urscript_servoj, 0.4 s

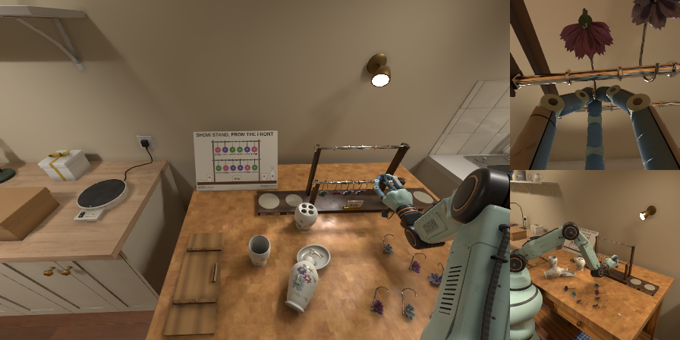R joints 41 51 100 -40 -78 -36, 625 -341 184, 99 -1 11, -5 82 57, 0, tips 0 -8 147, 8 4 146, -6 3 147. Torso joints 318. Base. Camera 55 207 684, 79 -3 -61, -4 -100 0
servoj([0.7133, 0.8986, 1.7387, -0.7060, -1.3655, -0.6309])
rq_move(255)
set_thumb([0.000, -0.008, 0.147])
set_index([0.008, 0.004, 0.146])
set_middle([-0.006, 0.003, 0.147])
set_torso([0.318])
set_base([0.000, 0.000, 0.0000])

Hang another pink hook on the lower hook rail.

servoj([0.7278, 0.9252, 1.7597, -0.7160, -1.4063, -0.6569])
set_thumb([0.000, -0.007, 0.147])
set_index([0.007, 0.004, 0.146])
set_middle([-0.005, 0.003, 0.147])
